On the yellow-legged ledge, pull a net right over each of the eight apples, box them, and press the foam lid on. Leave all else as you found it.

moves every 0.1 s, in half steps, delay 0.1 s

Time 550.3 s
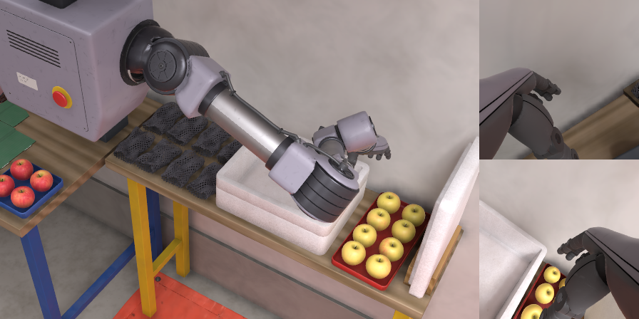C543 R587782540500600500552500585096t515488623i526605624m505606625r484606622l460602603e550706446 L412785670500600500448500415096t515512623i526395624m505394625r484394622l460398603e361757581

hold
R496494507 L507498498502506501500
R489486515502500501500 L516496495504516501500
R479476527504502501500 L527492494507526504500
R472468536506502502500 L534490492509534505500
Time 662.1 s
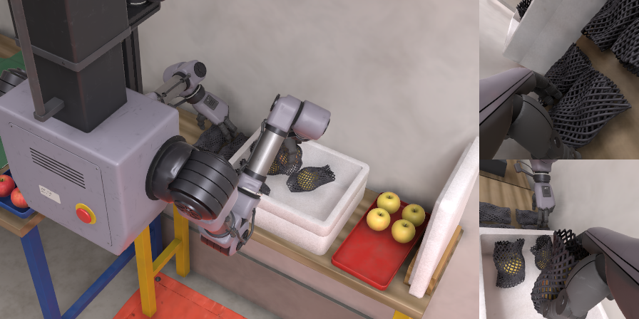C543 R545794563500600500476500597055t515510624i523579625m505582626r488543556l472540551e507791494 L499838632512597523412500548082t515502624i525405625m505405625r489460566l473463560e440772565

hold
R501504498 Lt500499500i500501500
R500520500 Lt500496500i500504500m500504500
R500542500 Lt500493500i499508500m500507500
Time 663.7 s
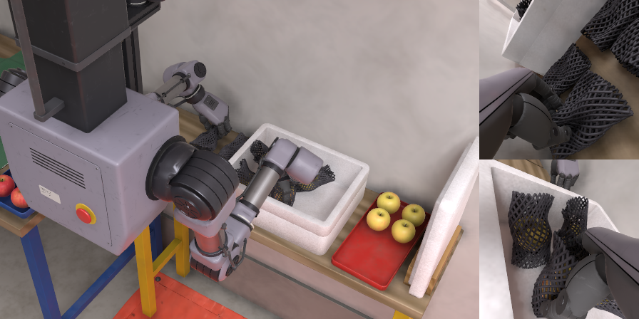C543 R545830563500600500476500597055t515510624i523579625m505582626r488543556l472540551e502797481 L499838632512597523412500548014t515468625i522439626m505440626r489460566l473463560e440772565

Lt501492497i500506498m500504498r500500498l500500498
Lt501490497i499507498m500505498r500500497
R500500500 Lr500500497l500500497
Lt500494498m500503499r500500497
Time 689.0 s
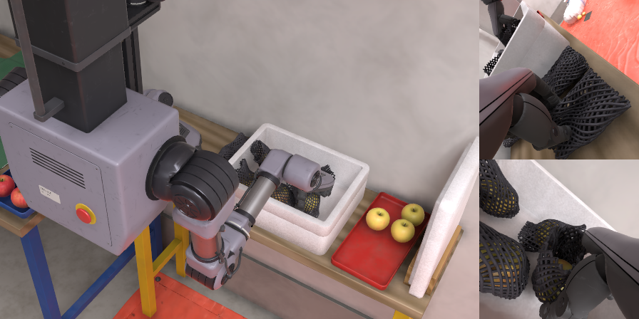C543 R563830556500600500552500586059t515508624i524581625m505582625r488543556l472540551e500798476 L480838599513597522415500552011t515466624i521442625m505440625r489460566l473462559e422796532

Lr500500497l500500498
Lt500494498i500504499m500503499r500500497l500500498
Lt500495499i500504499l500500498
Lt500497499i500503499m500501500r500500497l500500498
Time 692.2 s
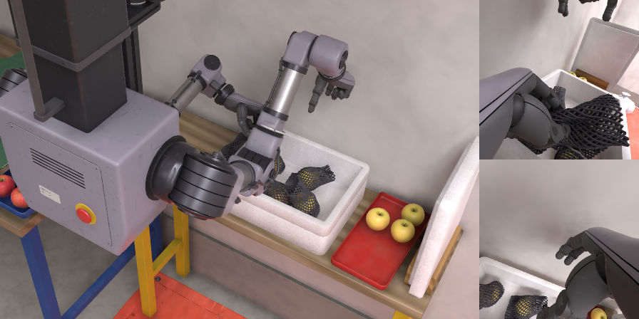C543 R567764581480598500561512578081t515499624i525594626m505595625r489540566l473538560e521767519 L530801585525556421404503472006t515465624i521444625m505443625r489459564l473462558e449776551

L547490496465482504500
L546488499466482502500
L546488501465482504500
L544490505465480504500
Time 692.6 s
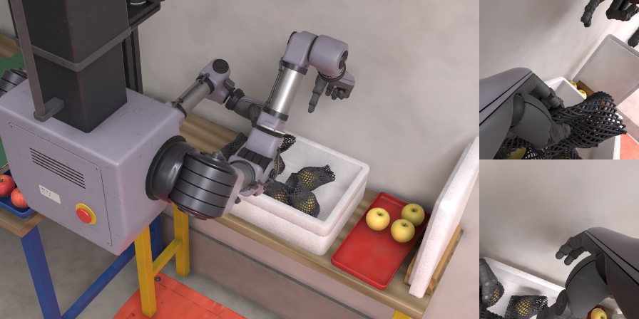C543 R567764581481598500561512578081t514499624i525594626m505595625r489540566l473538560e521768519 L540798584534536413409492460006t515465624i521444625m505443625r489459564l473462558e452773553

L544490507467480505500
L539492508467482505500
L532496506474486504500
L522500505480488502500
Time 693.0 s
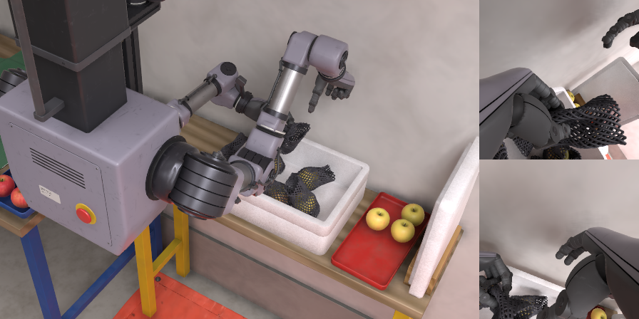C543 R567764581481598500561512578081t514499624i525594626m505595625r489540566l473538560e521768519 L549795585544516412415478453006t515465624i521444625m505443625r489459564l473462558e455769555

L512502502489492501500
hold
hold
hold
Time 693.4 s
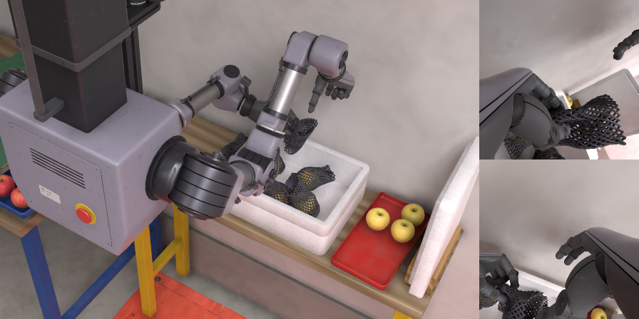C543 R567764581480598500561512578081t514499624i525594626m505595625r489540566l473538560e521768519 L551795585548511413417474451006t515465624i521444625m505443625r489459564l473462558e455769555

B500496500
B500484500
B500468500
B500458500
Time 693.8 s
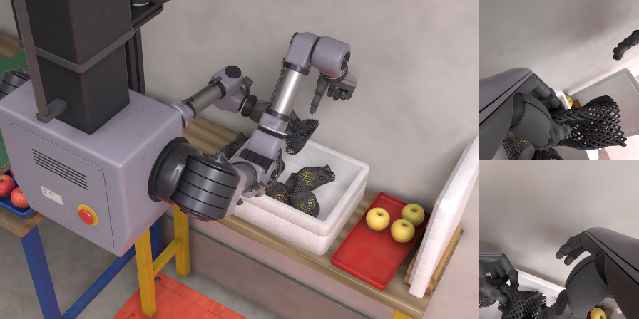C543 R569764579480598501561512578081t515499624i525594626m505595625r489540566l473538560e523767517 L554796584548511413417474451006t515465624i521444625m505443625r489459564l473462558e457769554

R507498496 B500460500
B500473501
hold
hold
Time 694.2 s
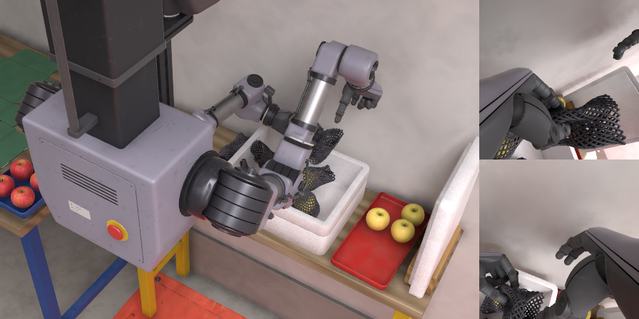C543 R583763571481598500561512578081t514499624i525594626m505595625r489540566l473538560e536767510 L567795576548511413417474451006t515465624i521444625m505443625r489459564l473462558e470769546

hold
hold
hold
hold
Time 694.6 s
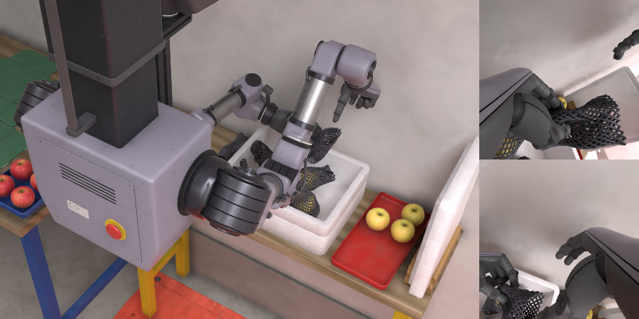C543 R581764572480598500561512578081t514499624i525594626m505595625r489540566l473538560e536767510 L566795577548511413417474451006t515465624i521444625m505443625r489459564l473462558e470769546

hold
L481494509509508499500
L459488517517516499500
L441486524525520499500
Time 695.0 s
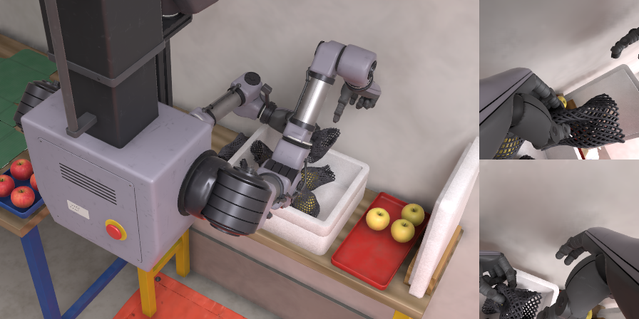C543 R582764572480598500561512578081t514499624i525594626m505595625r489540566l473538560e536767510 L563795577545514412415476453006t515465624i521444625m505443625r489459564l473462558e469769546

L432490523530524499500
L430496523532526499500
L430496525532528497500
L430498523532526497500
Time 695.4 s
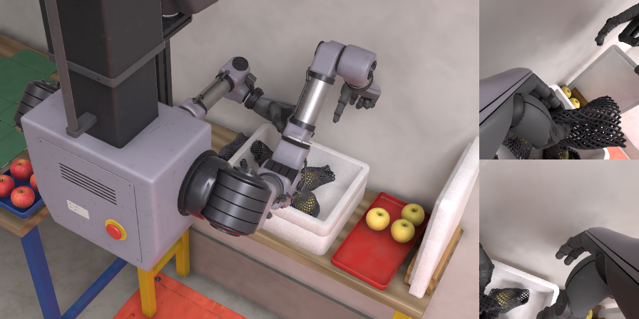C543 R581764572480598500561512578081t515499624i525594626m505595625r489540566l473538560e536767510 L549794582531533411408486463006t515465624i521444625m505443625r489459564l473462558e465769551

L428500522532526497500
L427506520532526499500
L428506522530528499500
L431504521530528499500
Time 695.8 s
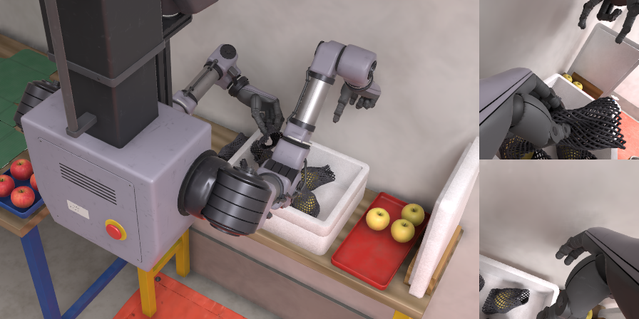C543 R581764572480598500561512578081t514499624i525594626m505595625r489540566l473538560e536767510 L534795587516552416403494478006t515465624i521444625m505443625r489459564l473462558e460770555

L430504523530526499500
L430508523532526497500
L432512525532526497500
L437516529533524495500
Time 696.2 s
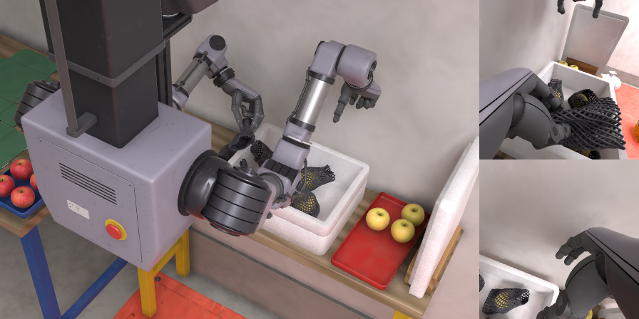C543 R581764572480598500561512578081t515499624i525594626m505595625r489540566l473538560e536767510 L518797593501572430400500498006t515465624i521444625m505443625r489459564l473462558e455770558

L438522533533522493500
L437528535533522493500
L441530534531520493500
L443532535532522491500
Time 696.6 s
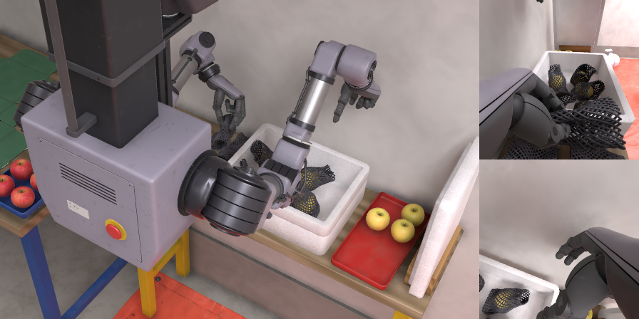C543 R581764572480598500561512578081t515499624i525594626m505595625r489540566l473538560e536767510 L506802600496584446401503512006t515465624i521444625m505443625r489459564l473462558e451772559

L441530534534522492500
L440526532533522493500
L438526531533522493500
L438528531533522493500
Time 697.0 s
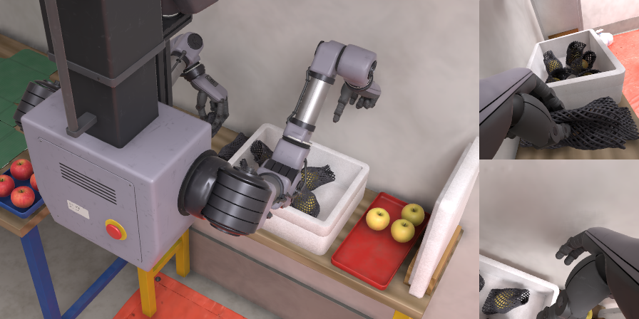C543 R581764572480598500561512578081t515499624i525594626m505595625r489540566l473538560e536767510 L493809609495596471405504530006t515465624i521444625m505443625r489459564l473462558e442775560

L438530531533522493500
L448534528529520494500
L457540525525516495500
L476548518516510496500
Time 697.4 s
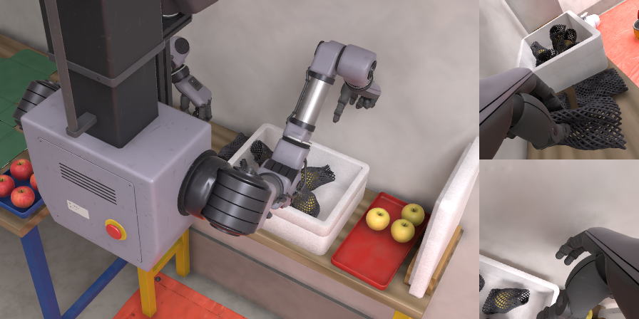C543 R581764572480598500561512578081t515499624i525594626m505595625r489540566l473538560e536767510 L482816616497600493410501543006t515465624i521444625m505443625r489459564l473462558e435779559

L491556508
L503550503
L505542506
L506534508
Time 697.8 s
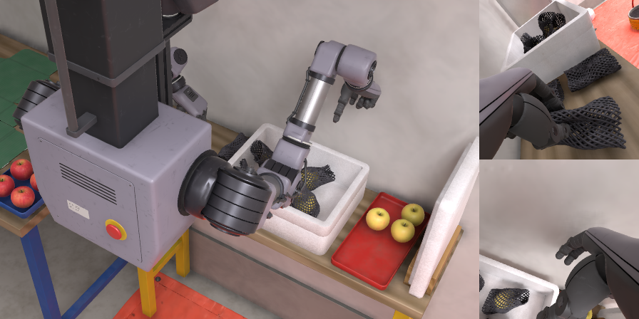C543 R582764572480598500561512578081t515499624i525594626m505595625r489540566l473538560e536767510 L481827617498600495411500545006t515465624i521444625m505443625r489459564l473462558e435779559

L506532508
L506528508
L504522507
L503512505
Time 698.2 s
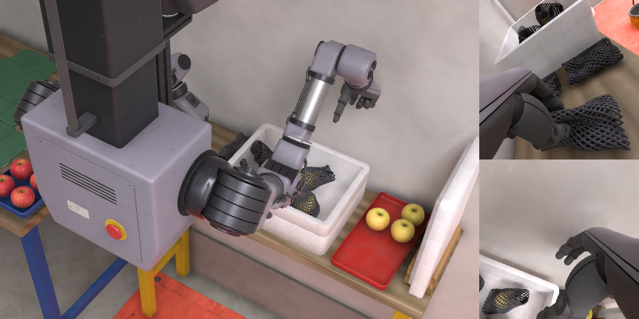C543 R581764572480598500561512578081t515499624i525594626m505595625r489540566l473538560e536767510 L482832619498600495411500545006t515465624i521444625m505443625r489459564l473462558e437777560

L500506500
hold
hold
hold
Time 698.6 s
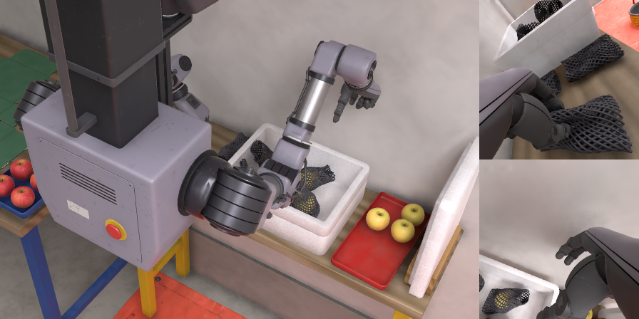C543 R581764572480598500561512578081t515499624i525594626m505595625r489540566l473538560e536767510 L482833619498600495411500545006t515465624i521444625m505443625r489459564l473462558e437777560

Li500499500m500499500
Lt500509502i501490502m500490502r500500501l500500501
Lt500525502i502473503m500474503
Lt500534500i503470501m500470501
Lt500527498i503472498m500473498r500500501l500500501
Lm500485498
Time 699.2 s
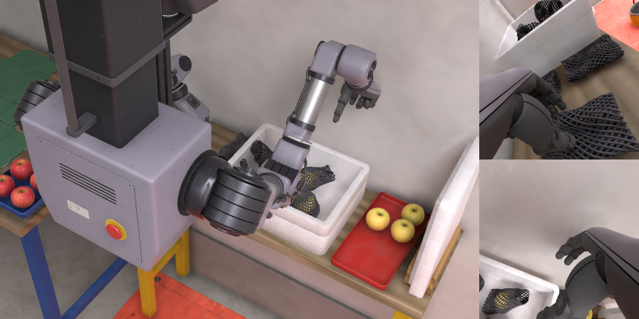C543 R581764572480598500561512578081t515499624i525594626m505595625r489540566l473538560e536767510 L482833619498600495411500545052t515487626i523421628m505420627r489459565l473462559e437777560

Lt500506499
hold
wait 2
L500498500
L500490500
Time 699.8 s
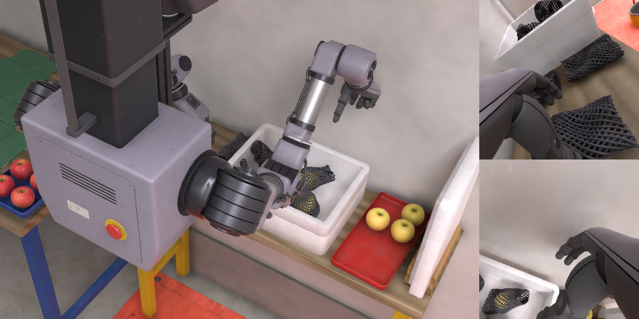C543 R581764572480598500561512578081t515499624i525594626m505595625r489540566l473538560e536767510 L482833619498600495411500545082t515502624i525405625m505405625r489459566l473462560e437777560

L500482500
L499472498507502496500
L497464495517504491500
L496460493527508485500
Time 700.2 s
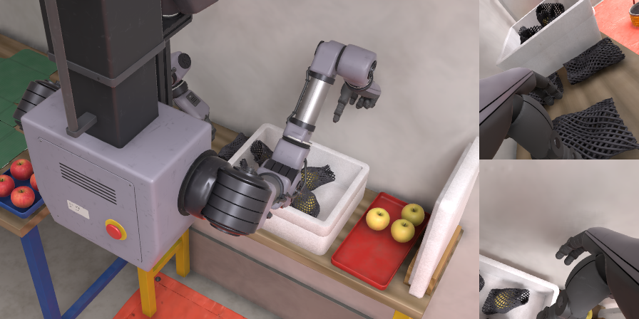C543 R582764572480598500561512578081t515499624i525594626m505595625r489540566l473538560e536767510 L482830619499600497411500545082t515502624i525405625m505405625r489459566l473462560e436778559

L495458490531510482500
L497464491528510483500
L496472493522508488500
L499484496512504493500
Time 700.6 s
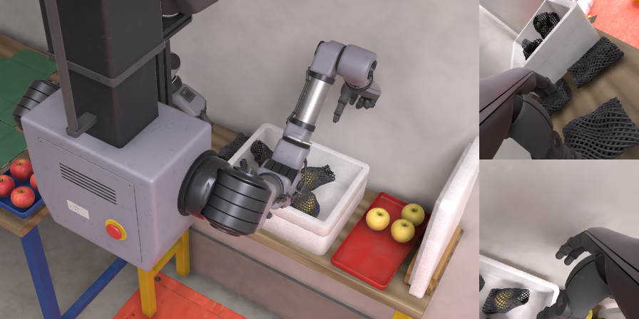C543 R581764572480598500561512578081t514499624i525594626m505595625r489540566l473538560e536767510 L482822618510598517414500550082t515502624i525405625m505405625r489459566l473462560e429785552

hold
L502500501501500498500
hold
hold
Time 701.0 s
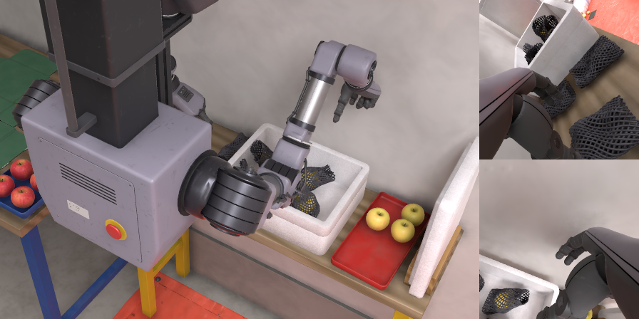C543 R582764572480598500561512578081t515499624i525594626m505595625r489540566l473538560e536767510 L482819618514597522415500552082t515502624i525405625m505405625r489459566l473462560e427787550

hold
hold
L497514510500506500500
L493530517500512500500
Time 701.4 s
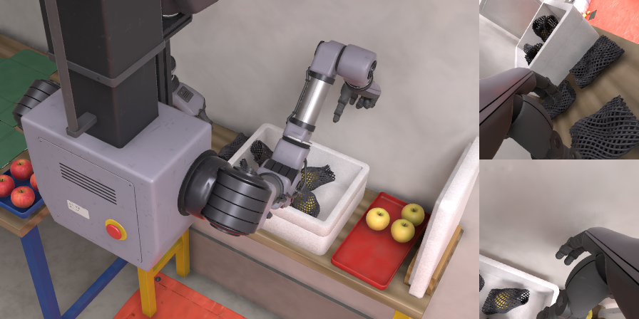C543 R581764572480598500561512578081t515499624i525594626m505595625r489540566l473538560e536767510 L481820618514597522415500553082t515502624i525405625m505405625r489459566l473462560e427787550

L491542522500514500500
L494546519500514500500
L496546513
L499540504
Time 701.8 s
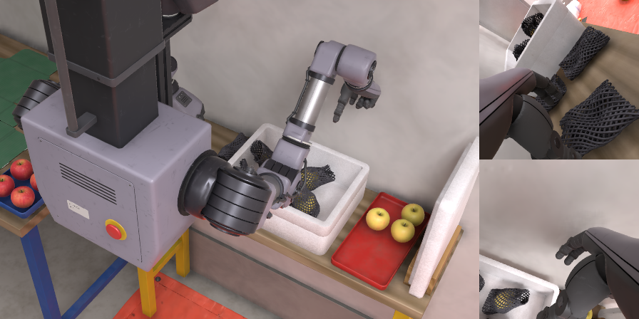C543 R582764572481598500561512578081t515499624i525594626m505595625r489540566l473538560e536767510 L480830622516597520420500561082t515502624i525405625m505405625r489459566l473462560e428783555

L500536500
L501534498
L500530500
L500522500
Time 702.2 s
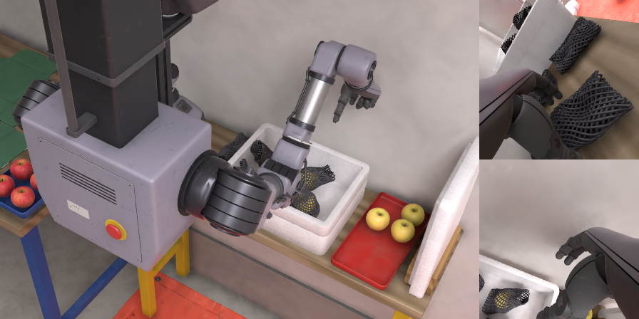C543 R581764572480598500561512578081t515499624i525594626m505595625r489540566l473538560e536767510 L480836622516597521420500561082t515502624i525405625m505405625r489459566l473462560e429783554

L500512500
hold
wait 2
Lt500495500i500504500m500503500
Lt500492500i499507500m500507500
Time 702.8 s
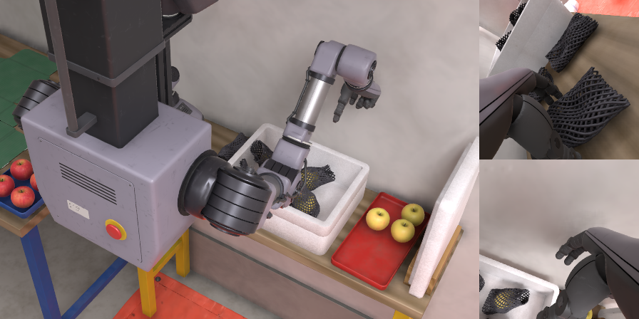C543 R581764572480598500561512578081t515499624i525594626m505595625r489540566l473538560e536767510 L480838622516597521420500560081t515501624i525406625m505406625r489459566l473462560e430783554

Lt500489500i499510500m500510500
Lt500489500i499511500m500511500
Lt500489500i499511500m500511500
Lt500489500i499511500m500511500
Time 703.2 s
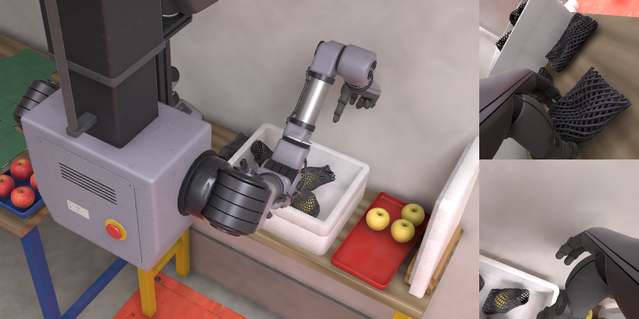C543 R581764572480598500561512578081t515499624i525594626m505595625r489540566l473538560e536767510 L480838622516597521420500560054t515488624i524419625m505419626r489459566l473462560e430783554

Lt500490500i499510500m500511500
Lt500490500i499511500m500511500
Lt500491500i499511500m500511500
Lt500491500i499511500m500511500
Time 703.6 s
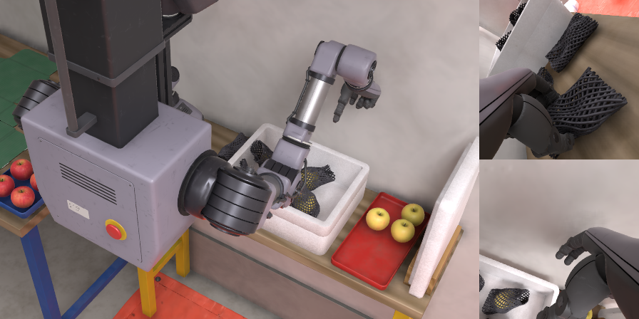C543 R581764572480598500561512578081t515499624i525594626m505595625r489540566l473538560e536767510 L480838622516597521420500560029t515476624i522433626m505433626r489459566l473462560e430783554

Lt500490500i500505500m500506500
Lt500497500i500505500m500504500
Lt500496500
Lt500499499m500502499
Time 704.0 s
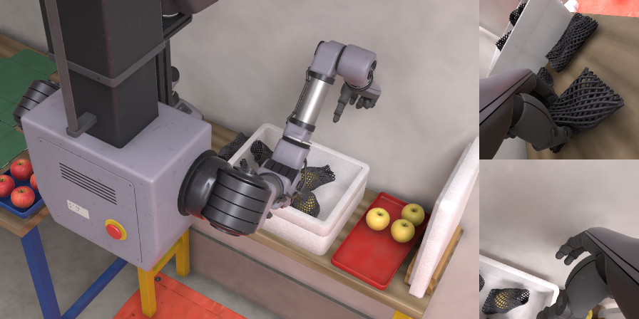C543 R581764572480598500561512578081t515499624i525594626m505595625r489540566l473538560e536767510 L480838622516597521420500560015t515469624i522439626m505439626r489459566l473462560e430783554

Lt501493498i500503498m500504498r500500499l500500499
Lt501489497i500505498m500506498r500500497l500500497
L500494500t501490497i500505498m500506498
L500484500r500500497l500500498
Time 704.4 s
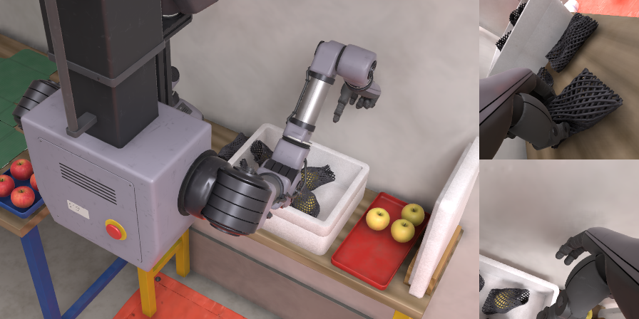C543 R581764572480598500561512578081t515499624i525594626m505595625r489540566l473538560e536767510 L480838622516597521420500560003t515462623i521443624m505444624r489459564l473462558e430783554

L502466501498500501500r500500497l500500498
L506446500495498503500m500502499l500500498
L522432496488492505500t501496499r500500497l500500498
L544426486478484510500i500502500l500500498
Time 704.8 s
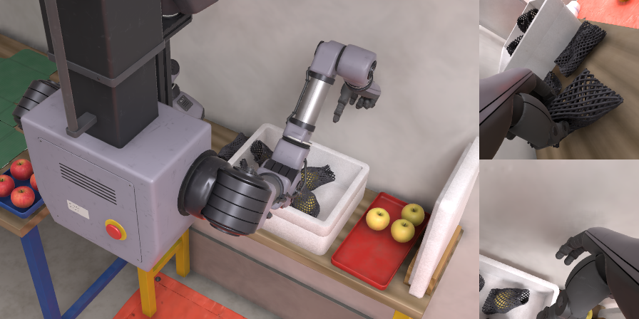C543 R581764572480598500561512578081t515499624i525594626m505595625r489540566l473538560e536767510 L481830622515597519420500559002t515461622i521443624m505445624r489459561l473462555e429783555

L565432478473480515500t500497500m500501500r500499497l500499498
L583438469471478514500t500498500r500499497l500499498
L589446460473478515500t500499500r500499498
L593452455474478515500m500501500r500499500
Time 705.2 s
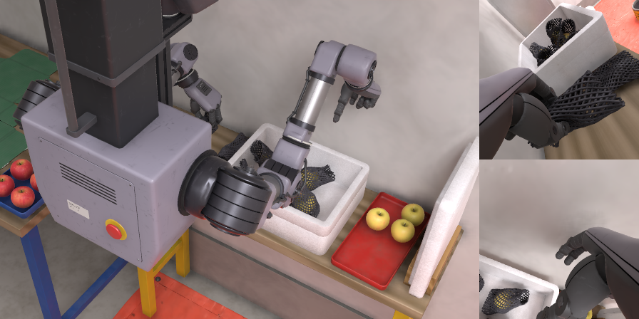C543 R581764572480598500561512578081t515499624i525594626m505595625r489540566l473538560e536767510 L497815615503600499411503545003t515462623i521443625m505445624r488458557l473461552e445777556

L594458451477478514500t500501500i500501500r500500502l500500501
L597460448477476514500m500500501r500501503l500500502
L594464445478476512500t500501500r500501503l500501503
L588468443478474510500i500499500r500501503
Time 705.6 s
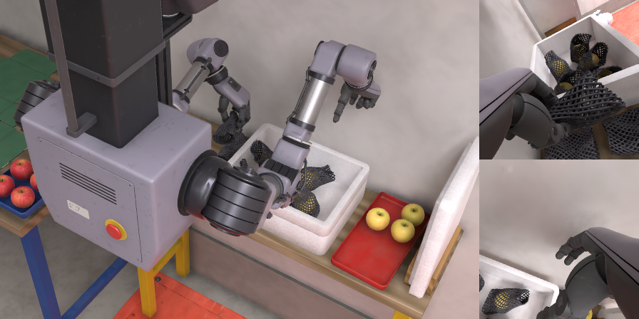C543 R582764572481598500561512578081t515499624i525594626m505595625r489540566l473538560e536767510 L516807603494598482405499530005t515464623i521444625m505445625r488459560l473461554e460772552

L583474446477472508500t500501501r500500503l500501502
L576478448474472504500l500500502
L570482450472472502500r500500502
L557484457472474502500i500501500
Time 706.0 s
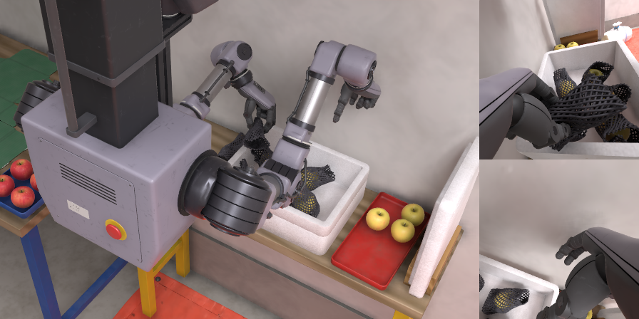C543 R582764572481598500561512578081t515499624i525594626m505595625r489540566l473538560e536767510 L532802592495593464401499511007t515465624i521443625m505445625r489459563l473462557e469769547

L550490465471474499500l500500501
L544492472469474499500r500500501
L540496479468474496500t500499500
L537498480468476496500i500501500
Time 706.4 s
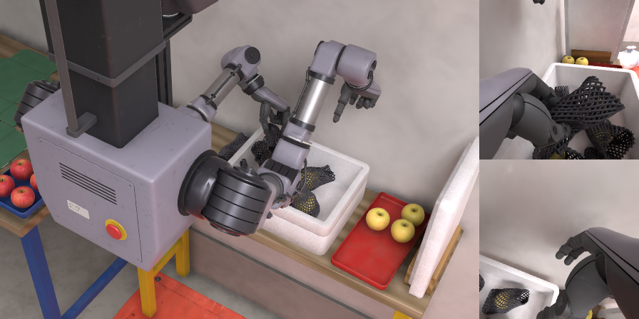C543 R581764572480598500561512578081t515499624i525594626m505595625r489540566l473538560e536767510 L540800585502585447400499495006t515465624i521443625m505445625r489459564l473462558e471768546

L532500485468476496500
L531500487468478496500
L528500490468478496500m500501500
L528498490468478496500
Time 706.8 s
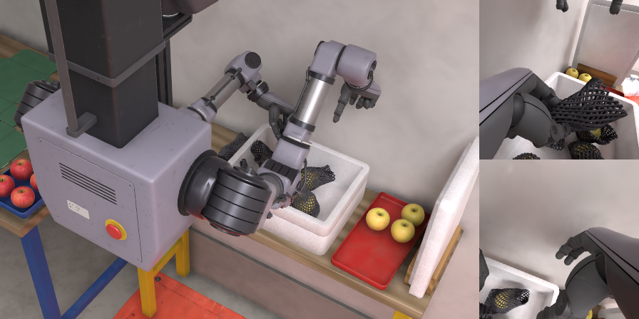C543 R581764572480598500561512578081t515499624i525594626m505595625r489540566l473538560e536767510 L548799581515568428403497478006t515465625i521444625m505445625r489459564l473462558e470768546

L528500492468478496500
L528500492467480498500t500499500i500501500
L527498494465480498500
L529498494465480498500l500500501
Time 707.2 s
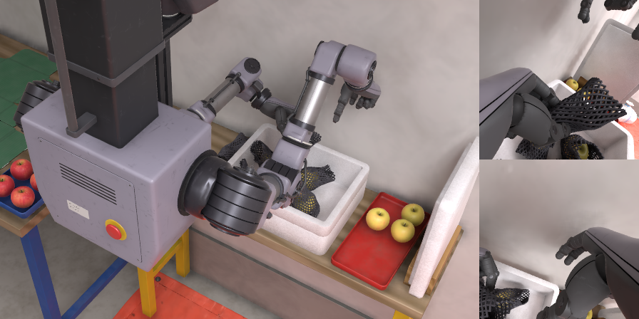C543 R582764572480598500561512578081t515499624i525594626m505595625r489540566l473538560e536767510 L555798579527549417407492465005t515464625i521444625m505445625r489459564l473462558e469768547

L527500494465480498500t500498500i500501500
L529498494465480498500m500501500
L526496496466482500500
L529496494465482500500i500502500m500502500
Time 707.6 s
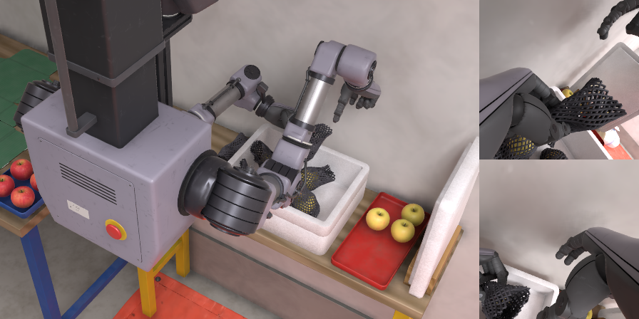C543 R581764572480598500561512578081t515499624i525594626m505595625r489540566l473538560e536767510 L561797577539528412412482456004t515464625i521444625m505446626r489459564l473462559e469768547

L526496496469482499500
L520500496475486499500t501498499
L513500498485492500500t501497499i500502499m500502499
L506500500492496500500
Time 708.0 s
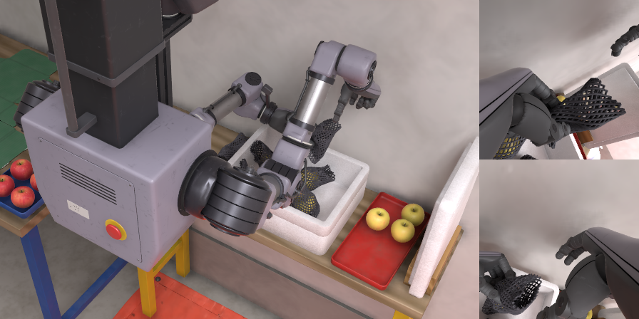C543 R581764572480598500561512578081t515499624i525594626m505595625r489540566l473538560e536767510 L565796576547512413416474452003t515464625i521445626m505447626r489459564l473462559e470768546

hold
hold
R500508494501502502500t500498500i500502500m500502500 L522500488502504501500
R500518487503504505500t500495500i501505500m500505500 L542500477502508499500i500502500
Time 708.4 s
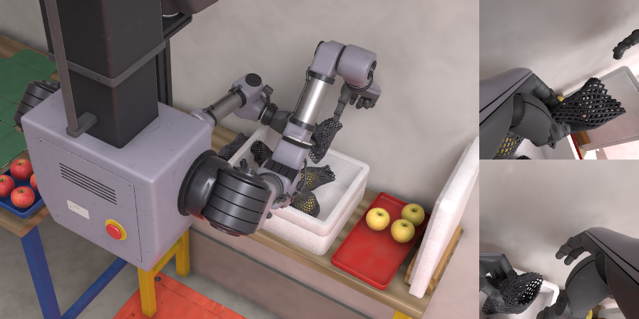C543 R581764572480598501561512578082t514498624i525595626m505595625r489540566l473538560e536768509 L567796576547511412416474452003t515464625i521445625m505447625r489459564l473462559e471767547

R498530480506506508500t501492500i501508500m500509500 L538498478
R496538478508508509500t501491499i501507500m500510500 L515500492
R489550480508506509500i501505499 L498502499502500501500
R487556488505504506500m500503500
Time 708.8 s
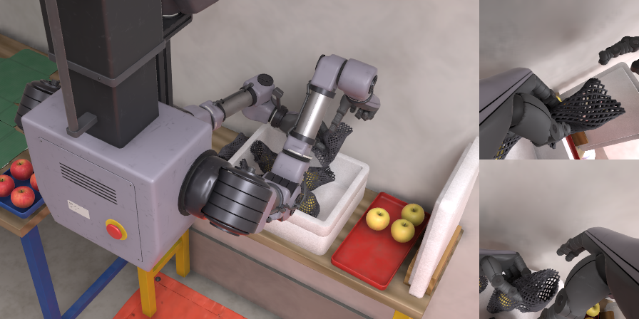C543 R581770568475597506564512576096t515489623i526603625m505605625r489540566l473538560e536773505 L572795573545511411415475454003t515464625i521446626m505447625r489459564l473462559e474761549

R488558498 L500500500
R486558504
R488556507
R489548507
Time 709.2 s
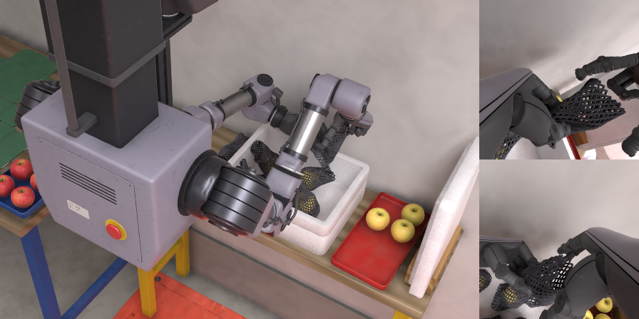C543 R577783568474596507565512575096t515488623i526605624m505606625r489540566l473538560e530781498 L571795573544512411415475454003t515464625i521446626m505447625r489459564l473462559e474761549

R492538506
R494526505
R498516501
hold
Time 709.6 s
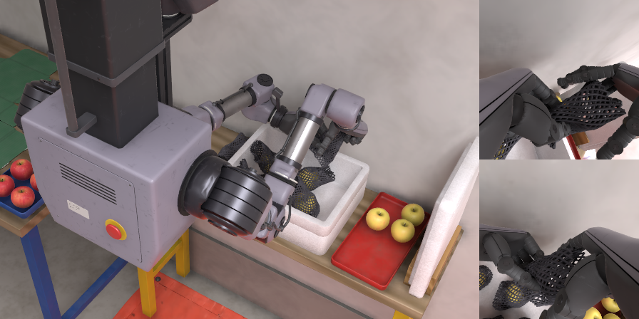C543 R576789569474596507565512575096t515488623i526605624m505606625r489540566l473538560e527783497 L571795573544512411415475454003t515464625i521446626m505447625r489459564l473462559e474761549

hold
hold
Rt500508502i500497501m500496500
Rt500512502i499493501m500493500
Rt500514501i499491501m500490500
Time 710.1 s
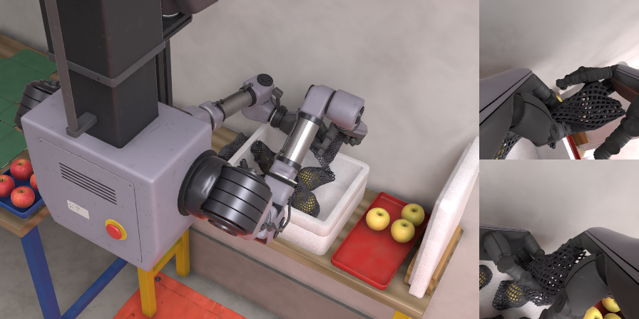C543 R576789569474596507565512575093t515494625i526602626m505603625r489540566l473538560e527783497 L571795573544512411415475454003t515464625i521446626m505447625r489459564l473462559e474761549

Rt500511500i499490500m500490500
Rt500509500i499491500m500489500
Rt500509500i499490500m500489500
Rt500510500i499490500m500489500
